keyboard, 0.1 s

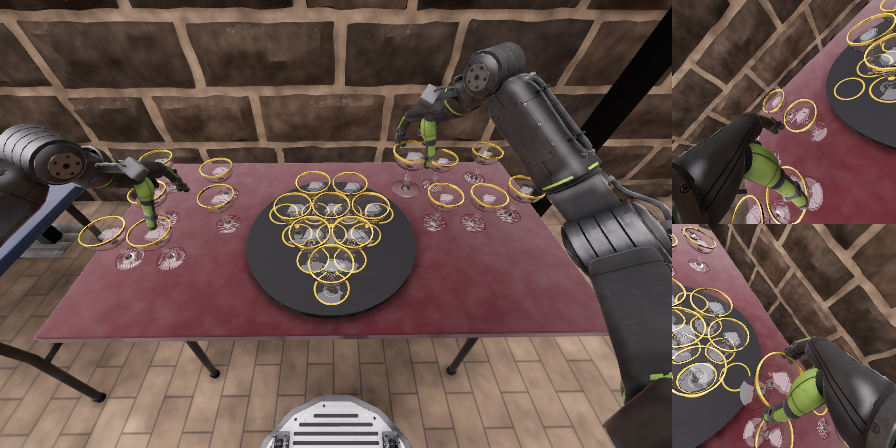R 179 337 524, 1 100 -1, -46 1 89, 81, tips 15 -1 125, 24 95 126, 6 95 125, -10 43 56, -22 42 51. L -366 395 409, -1 100 1, -14 1 -99, 96, tips 15 12 123, 24 -106 124, 6 -107 125, -10 -40 66, -22 -39 60. Base. Head 0 48. Camera 547, 0 74 67, 100 0 0

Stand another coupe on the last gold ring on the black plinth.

R> a11 f19 w4 x15 L> a15 f6 s6
